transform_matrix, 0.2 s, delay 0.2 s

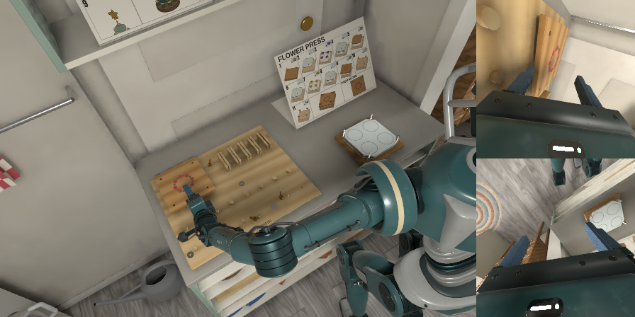R 286 -205 321, 0 0 -100, 0 100 0, 110. L 285 719 72, 88 33 -34, 31 13 94, 80. Base. Camera -301 538 980, 62 0 -79, -15 -98 -12
right matrix: -1.000 0.000 0.000 0.286 0.000 1.000 0.000 -0.205 0.000 0.000 -1.000 0.321; gripper: 0.110
left matrix: -0.356 0.315 0.880 0.285 0.934 0.132 0.331 0.719 -0.012 0.940 -0.341 0.072; gripper: 0.080
base: 0.000 0.000 0.000

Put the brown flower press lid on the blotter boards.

right matrix: -1.000 0.001 0.000 0.286 0.001 1.000 0.000 -0.205 0.000 0.000 -1.000 0.321
left matrix: -0.356 0.315 0.880 0.293 0.935 0.132 0.331 0.718 -0.012 0.940 -0.341 0.060
